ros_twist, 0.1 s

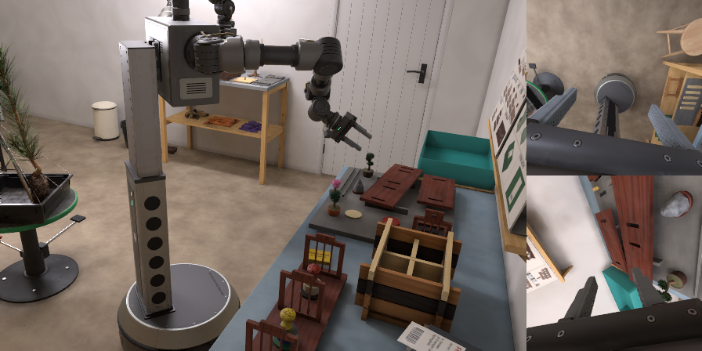R 630 -390 204, 65 -57 -50, -27 44 -86, 54. L 359 360 424, 0 0 -100, 50 -87 0, 110. Base. Camera -416 -1610 732, 42 81 -40, 90 -44 4

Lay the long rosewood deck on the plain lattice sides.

right_twist: {linear: {x: 0.063, y: -0.059, z: -0.153}, angular: {x: -0.44, y: -0.29, z: -0.05}}
right_gripper: {position: 0.084}
left_twist: {linear: {x: 0.000, y: 0.000, z: 0.000}, angular: {x: 0.00, y: 0.00, z: 0.00}}
left_gripper: {position: 0.110}
cmd_vel: {linear: {x: 0.000, y: 0.000}, angular: {z: 0.00}}
